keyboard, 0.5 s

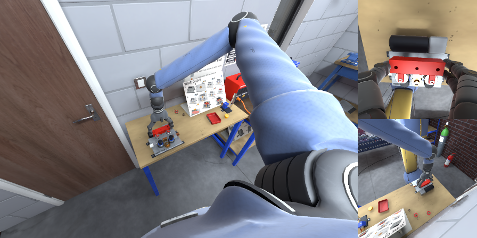R -126 702 575, -2 100 1, 89 1 46, 124, tips 0 -74 178, 15 72 178, -15 72 178. Base. Camera 812, 0 72 69, 100 0 0

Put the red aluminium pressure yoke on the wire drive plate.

> a1 f3 w3 k1 q1 x15
